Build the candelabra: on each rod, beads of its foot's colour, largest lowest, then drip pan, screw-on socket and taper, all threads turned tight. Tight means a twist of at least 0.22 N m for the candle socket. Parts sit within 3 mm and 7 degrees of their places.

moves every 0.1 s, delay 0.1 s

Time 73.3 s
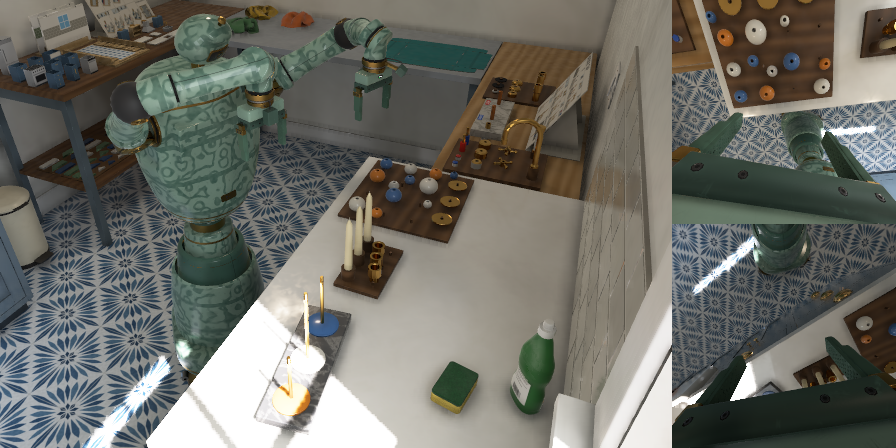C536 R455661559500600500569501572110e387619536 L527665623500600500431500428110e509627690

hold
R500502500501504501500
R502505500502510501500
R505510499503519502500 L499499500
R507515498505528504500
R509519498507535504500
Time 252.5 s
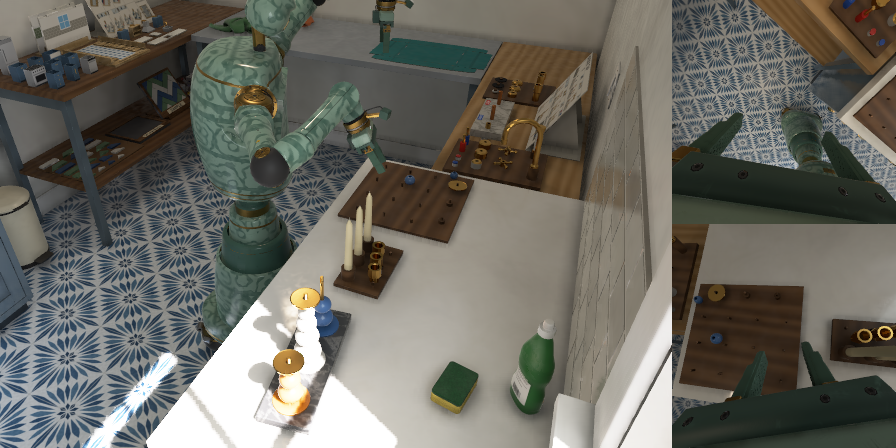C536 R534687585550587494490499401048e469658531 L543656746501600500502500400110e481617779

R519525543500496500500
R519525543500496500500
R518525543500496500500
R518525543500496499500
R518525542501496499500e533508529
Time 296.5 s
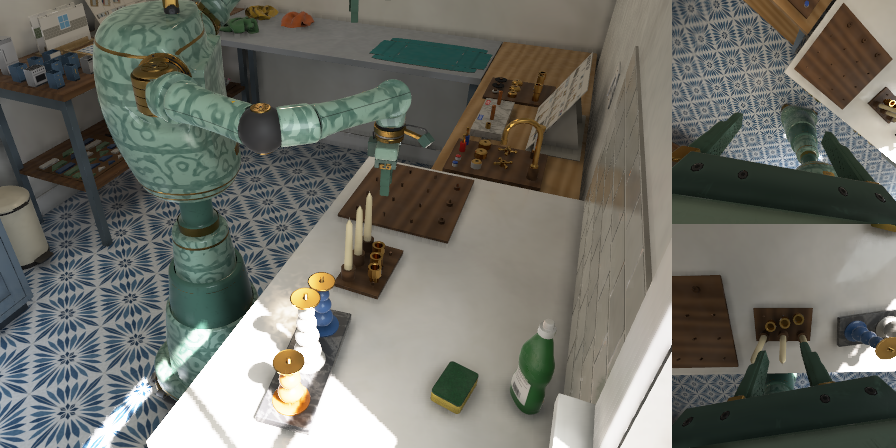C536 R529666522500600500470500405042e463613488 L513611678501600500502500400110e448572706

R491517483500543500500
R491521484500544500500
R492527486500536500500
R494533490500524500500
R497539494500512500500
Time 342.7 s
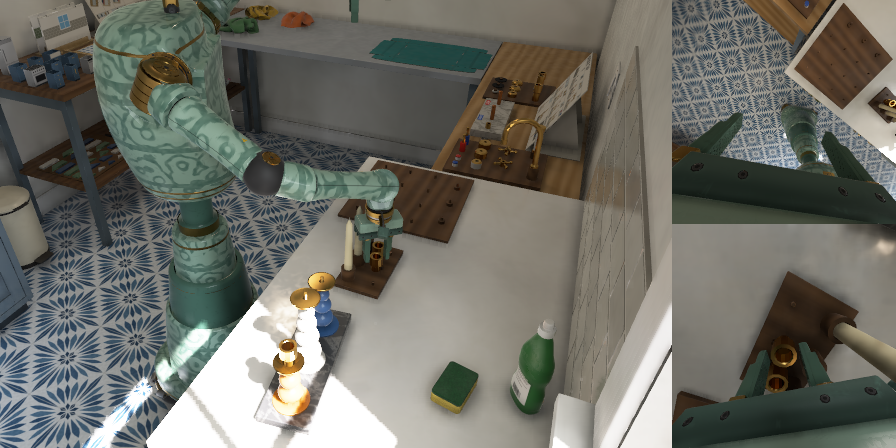C536 R527720524500600500404500474042e463642498 L513611678501600500502500400110e448572706

R499505500
hold
hold
R500499500500500500484
hold
hold
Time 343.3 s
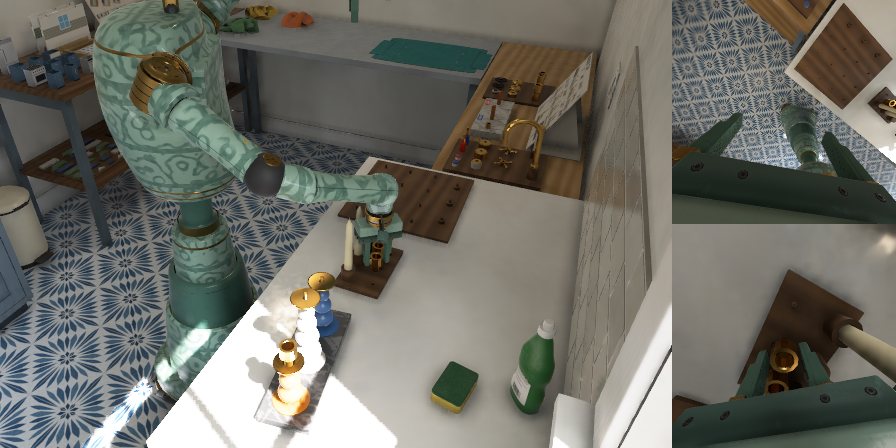C536 R527722524500600500404500474033e463643498 L513611678501600500502500400110e448572706

hold
R499500500
R499500500500500500492
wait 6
R499489499
R499476499
R499462498
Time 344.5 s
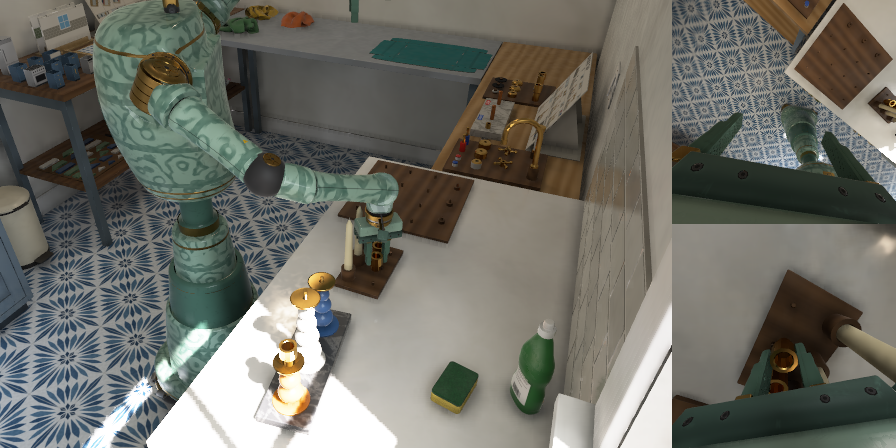C536 R526718523500600500404500474033e462640496 L513611678501600500502500400110e448572706

R497455496500498500500
R494457489500485500500
R492463482500470500500
R488467474501461501500
R485469468500456501500
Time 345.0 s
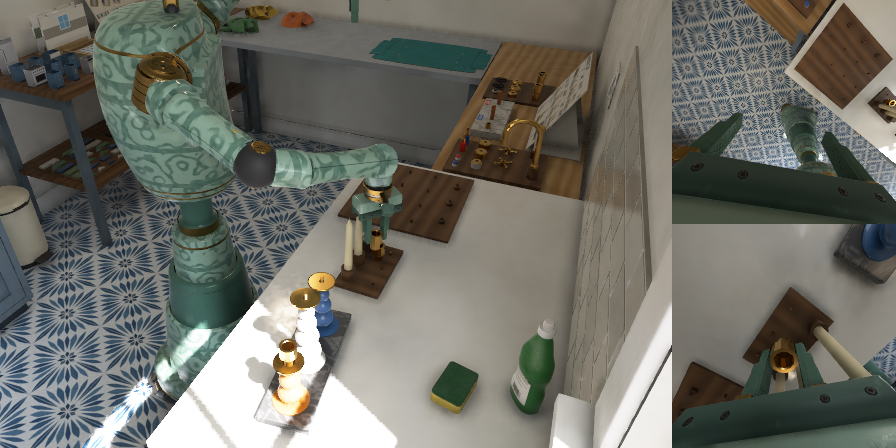C536 R524697517501600500416500446033e458627484 L513611678501600500502500400110e448572706

R482471463500455500500
R481473460500455500500
R482477462500455501500
R484482466500455501500
R485486468500455500500
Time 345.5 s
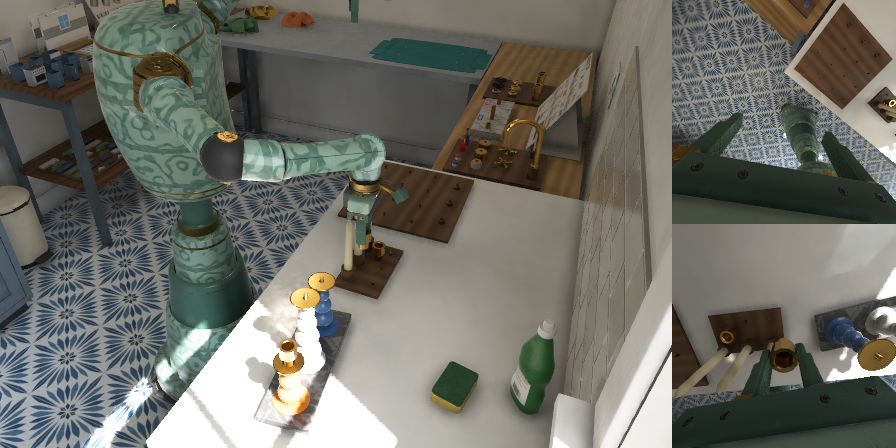C536 R514683497500600500486500401033e445617472 L513611678501600500502500400110e448572706

R485488468500454500500
R483490466500453500500
R482490463500453500500
R481490461499453500500
R481489459499453500500
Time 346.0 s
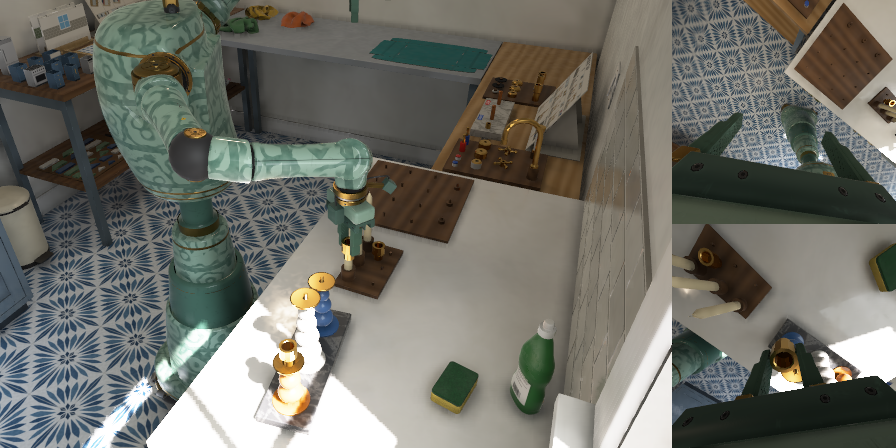C536 R505677478500600500568500426033e433613465 L513611678501600500502500400110e448572706

R481490459500453500500
R481490459500453500500
R481490460499453501500
R481490460499453501500
R482491463500456500500
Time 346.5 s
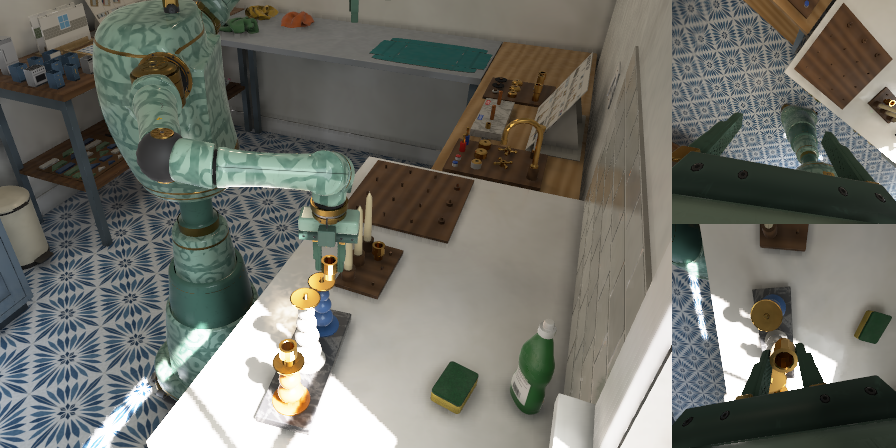C536 R495672455500600500600500506033e422611461 L513611678501600500502500400110e448572706

R485491467500462500500
R488493475499471500500
R492496484499481500500
R497498493500490500500
hold
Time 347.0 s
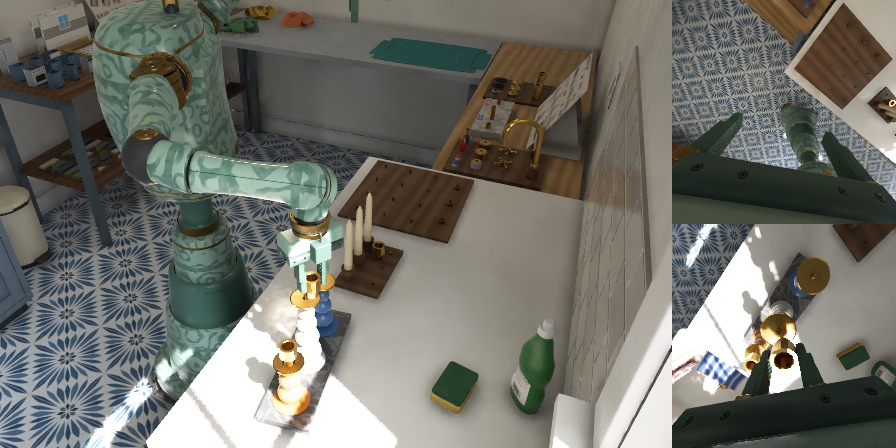C536 R489669441500600500582500557033e418611460 L513611678501600500502500400110e448572706

R500499500
hold
R499499502
R495500507
R491501511
